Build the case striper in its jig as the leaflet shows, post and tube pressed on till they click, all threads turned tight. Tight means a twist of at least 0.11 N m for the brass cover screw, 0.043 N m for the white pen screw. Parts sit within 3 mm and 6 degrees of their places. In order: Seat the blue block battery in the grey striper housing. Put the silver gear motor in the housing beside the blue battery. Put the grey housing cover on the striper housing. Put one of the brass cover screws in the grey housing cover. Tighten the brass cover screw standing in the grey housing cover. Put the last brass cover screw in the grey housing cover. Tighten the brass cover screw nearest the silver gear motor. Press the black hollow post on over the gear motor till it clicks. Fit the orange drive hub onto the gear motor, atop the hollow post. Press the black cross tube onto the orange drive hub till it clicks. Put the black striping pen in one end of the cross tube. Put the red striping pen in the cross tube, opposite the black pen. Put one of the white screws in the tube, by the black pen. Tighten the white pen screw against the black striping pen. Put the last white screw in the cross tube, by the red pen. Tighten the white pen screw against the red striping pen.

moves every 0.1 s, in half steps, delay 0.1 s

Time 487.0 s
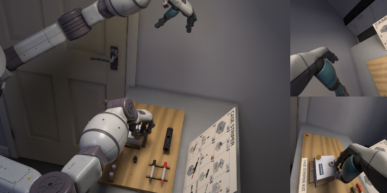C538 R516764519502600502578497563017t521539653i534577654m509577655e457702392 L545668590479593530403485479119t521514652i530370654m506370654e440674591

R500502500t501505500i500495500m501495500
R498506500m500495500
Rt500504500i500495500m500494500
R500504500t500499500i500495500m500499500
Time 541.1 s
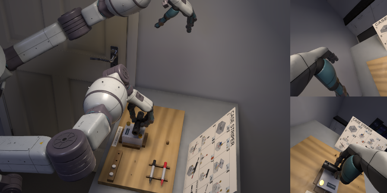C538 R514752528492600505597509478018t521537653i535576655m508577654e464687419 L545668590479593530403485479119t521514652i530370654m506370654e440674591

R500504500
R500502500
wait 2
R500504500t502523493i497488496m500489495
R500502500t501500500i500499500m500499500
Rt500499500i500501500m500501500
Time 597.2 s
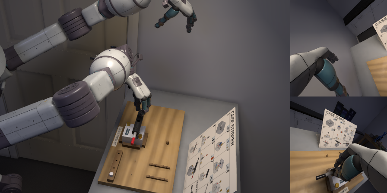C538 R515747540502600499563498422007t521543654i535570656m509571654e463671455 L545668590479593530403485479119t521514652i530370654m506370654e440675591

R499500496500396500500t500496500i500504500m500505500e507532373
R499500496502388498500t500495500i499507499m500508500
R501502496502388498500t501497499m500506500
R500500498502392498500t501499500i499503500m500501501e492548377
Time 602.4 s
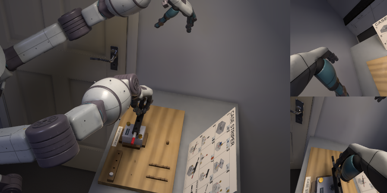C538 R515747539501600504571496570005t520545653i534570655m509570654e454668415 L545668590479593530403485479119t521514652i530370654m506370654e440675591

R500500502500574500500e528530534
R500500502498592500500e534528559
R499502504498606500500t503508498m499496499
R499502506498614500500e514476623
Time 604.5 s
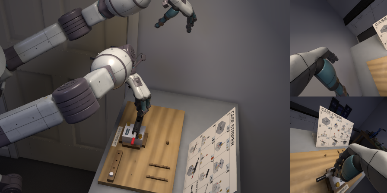C538 R515748540502600499552498415005t522544653i534569655m508570654e462671459 L545668590479593530403485479119t521514652i530370654m506370654e440675591

R498496500500468498500t500499500i500501500m500501500
R500492498500450500500e495488450
R498494498500422500500t500499500i500501500m500502500
R498498498500400500500t500499500m500502500e508528379
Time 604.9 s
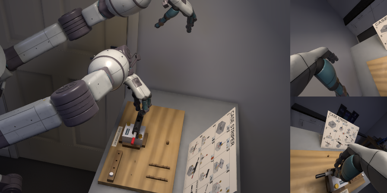C538 R515747540503600499569497427008t522542653i534571655m508570654e462669454 L545668590479593530403485479119t521514652i530370654m506370654e440675591

R499500496500388500500t500496500i500504500m500505500
R501502494502388500500i500504499e500546364
R501500496502392500500t500498500
R498500498502396500500i500503500e492550389
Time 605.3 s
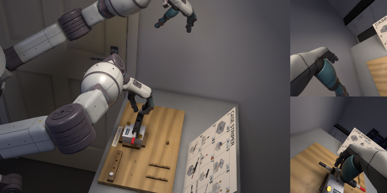C538 R515747540503600500600497493015t521539653i534574655m508575654e462675430 L545668590479593530403485479119t521514652i530370654m506370654e440675591

R500500498504406499500i499502500m500501500
R502500498504416501500
R502500498504422501500e499552447
R502500500502424500500
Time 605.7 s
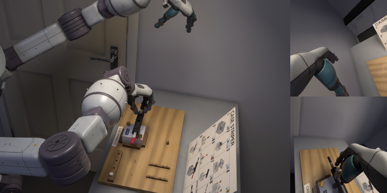C538 R515746539503600502583496556017t521539653i534577654m509576654e461686412 L545668590479593530403485479119t521514652i530370654m506370654e440675591

R504500501502428500500
R502502500502428502500e522590492
R504502499502426502500
R504506499502424502500
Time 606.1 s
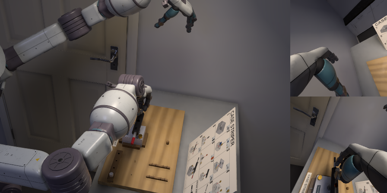C538 R515746539502600504544496590018t521539653i534577654m509577654e464698407 L545668590479593530403485479119t521514652i530370654m506370654e440675591

R504502501502422502500
R502502500500416502500
R502500502498408502500e530540583
R501502504498400502500
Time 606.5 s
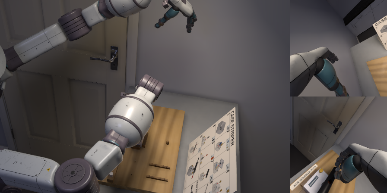C538 R516746539500600505490495599018t521539653i534577654m509577654e469713414 L545668590479593530403485479119t521514652i530370654m506370654e440675591

R501502504498392502500e529514629
R501504504498388502500e523494642
R501500506498386500500e515478651
R499498506496394499500e505470641
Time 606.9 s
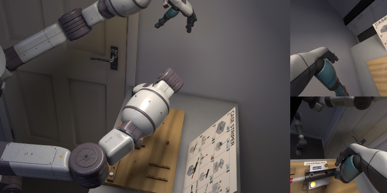C538 R516747539498600505425495566018t521539653i534577654m509577654e474716437 L545668590479593530403485479119t521514652i530370654m506370654e440675591

R497500506496414499500e496460609
R498498502496440499500e491446572
R500498498496470499500
R500498498
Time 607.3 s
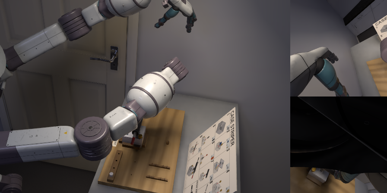C538 R516747540496600504401496511018t521539653i534577654m509577654e474709458 L545668590479593530403485479119t521514652i530370654m506370654e440675591

hold
hold
hold
Rt500501500
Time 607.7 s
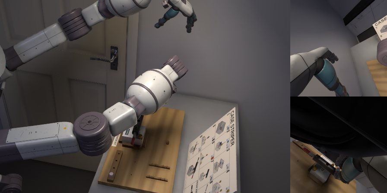C538 R516747539497600502400496507018t521539653i534577654m509577654e474707460 L545668590479593530403485479119t521514652i530370654m506370654e440675591

R500502500t500505500i500496500m501496500
R500504500t500505500
Rt500505500i500495500m500495500
R500502500t500499500i500495500m500495500
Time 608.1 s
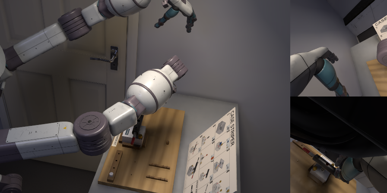C538 R516747540497600502400496507011t522542653i534574655m509574654e474707460 L545668590479593530403485479119t521514652i530370654m506370654e440675591

R500502500500504500500t500499500i500495500m500498500
R500502500500522502500i500495500m500501500e498496475
R500502498500546502500t500502500i500499500m500499500
R501502496500578500500t500506498i499499499m500497499
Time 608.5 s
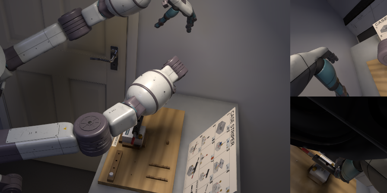C538 R516747540496600502401496513009t521541654i534569655m509571655e474707459 L545668590479593530403485479119t521514652i530370654m506370654e440675591

R501504494502602500500t501510497i499498498m499495498e496500367
R499500494504614501500t501510497i499497499m499495498
R497498495504616501500i499496499e475482349
R496500497504610501500e465470366
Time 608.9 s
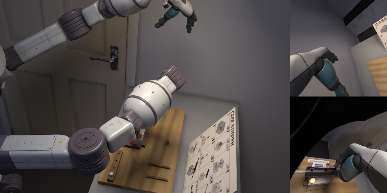C538 R516748539498600502429497570006t521544653i533570654m509570654e473706436 L545668590479593530403485479119t521514652i530370654m506370654e440674591

R498500498504604501500
R496500499506594501500e459440413
R496500499504584499500
R496500499504578499500
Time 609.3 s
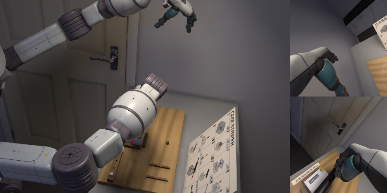C538 R516748539499600503494496600005t521544653i533569654m509570654e466697415 L545668590479593530403485479119t521514652i530370654m506370654e440675591

R498500500502572498500e460410483
R498500498502568498500
R498500500500564500500e460396521
R498500498500562500500e467414526
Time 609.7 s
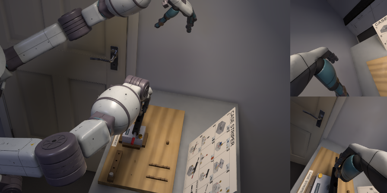C538 R515747539501600504544496590005t521544653i533569655m509570655e458679411 L545668590479593530403485479119t521514652i530370654m506370654e440675591

R498500500500564498500e481448525
R498500500500566498500e500486522
R498502502500566500500e515512521
R500502502498574500500e528530534
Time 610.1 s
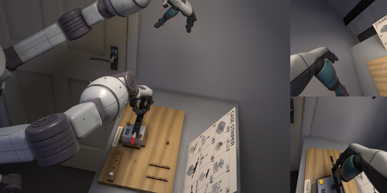C538 R515747539502600504579496561005t521544653i533569655m509570655e454668415 L545668590479593530403485479119t521514652i530370654m506370654e440675591

R500502502498592500500e534530557
R500502502498606500500
R499502504498612500500e515476621
R500500502496616499500e506468635
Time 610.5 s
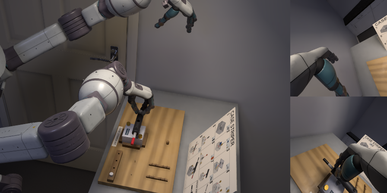C538 R515748539502600503600498505005t521544653i533569655m509570654e460673426 L545668590479593530403485479119t521514652i530370654m506370654e440675591

R502498502496618499500
R502498500496608501500e505496627
R500500502496586501500
R500498502496560499500
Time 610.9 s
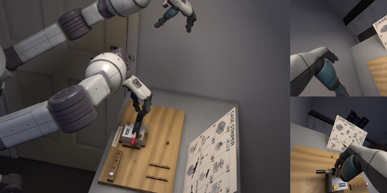C538 R515748540502600501573499432005t521544653i533569655m509570654e462669451 L545668590479593530403485479119t521514652i530370654m506370654e440675591

R498498500498530500500
R498498498498510500500
R498498498
hold
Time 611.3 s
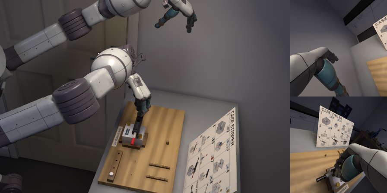C538 R515748540502600499552498415005t521544653i533569655m509570655e462671459 L545668590479593530403485479119t521514652i530370654m506370654e440675591

hold
R500500500500494500500t501504499i500497499m500497499
R498498500502486498500t500501500i500499500m500499500
R498494498500468498500t500499500i500501500m500501500e494486468
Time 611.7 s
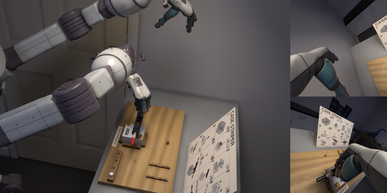C538 R515748540502600499553498415005t521544653i534569655m509570655e462671459 L545668590479593530403485479119t521514652i530370654m506370654e440675591

R500492498500450500500
R498496498500422500500t500499500i499501500m500501500
R498498498500400500500i500501500m500502500e509530382
R499500496500388500500t500496500i500504500m500505500
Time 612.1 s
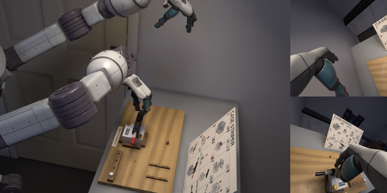C538 R515747540503600499579498438009t521542653i534571655m509571655e461669449 L545668590479593530403485479119t521514652i530370654m506370654e440675591

R501502496500388500500t500497500i500504499e500546364
R501500496502392500500t500499500
R498498498502396500500i500503500m500502500e492550389
R500500498504406499500t500500499i500501500
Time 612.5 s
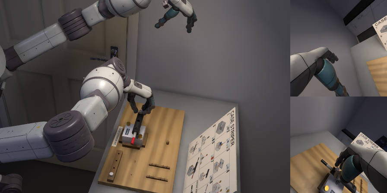C538 R515747539503600500599497511016t521539653i533576654m509576655e462678424 L545668590479593530403485479119t521514652i530370654m506370654e440675591

R502500498504416499500t500499500e496550432
R504502499504422501500
R502500498504424503500
R502502498502426502500
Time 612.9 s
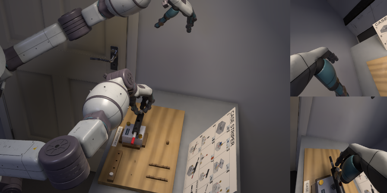C538 R515746539503600503574496567017t521539653i533577654m509577655e461687410 L545668590479593530403485479119t521514652i530370654m506370654e440675591

R504500499502428500500e521586494
R504500501502428500500
R504504499502424502500
R504502501500422502500
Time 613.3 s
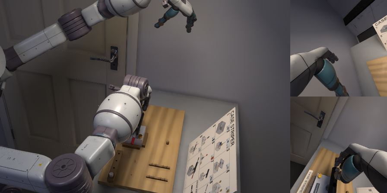C538 R515747539502600504532495595018t521539653i533576654m509577655e465703408 L545668590479593530403485479119t521514652i530370654m506370654e440675591

R502502500500416502500e531554565
R502500502500408502500
R504500503500400502500e532530605
R501504504498394502500
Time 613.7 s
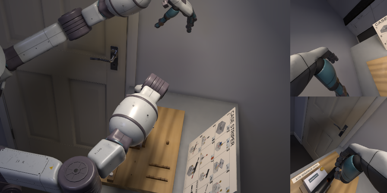C538 R516746539500600505473495596018t521539653i533577654m509577655e470714419 L545668590479593530403485479119t521514652i530370654m506370654e440674591

R501502504498388500500e523492640
R501502506496384499500e512478648
R499498506496392499500e503466641
R497500506496414501500e497460615
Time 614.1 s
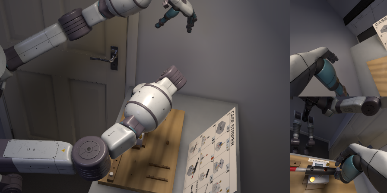C538 R516747539498600505414495550018t521539653i533577654m509577655e475714444 L546668590479593530403485479119t521514652i530370654m506370654e440674591

R500496502496442499500e491448572
R500500498496470499500
hold
hold
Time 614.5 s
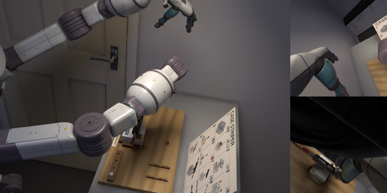C538 R516747540496600503400496507018t521539653i533577654m509577655e474707460 L545668590479593530403485479119t521514652i530370654m506370654e440675591

hold
R500502502t500503500i500498500m500497500
Rt500505500i500496500m500495500
R498504500t500505500m500495500
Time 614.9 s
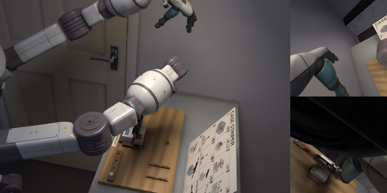C538 R516747540496600502400496507017t521539653i533576654m509576655e474707461 L545668590479593530403485479119t521514652i530370654m506370654e440675591

Rt500504500i500496500m500494500
Rt500499500i500496500m500494500
R500502500500504500500i500496501m500499500
R500502500500524500500i500496500e502494476
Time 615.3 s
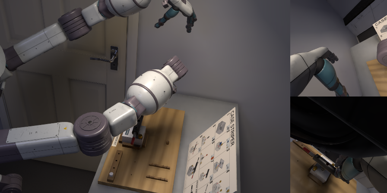C538 R516747540496600502400496507008t521542654i534571654m509570655e474707460 L545668590479593530403485479119t521514652i530370654m506370654e440675591

R500502498500548500500
R501502496500578500500t501505499i500498499m500496499e501502405
R501502496502602502500t501509498i499497499m500494498e495502371
R501500494504614503500t501511497i499497498m500494497
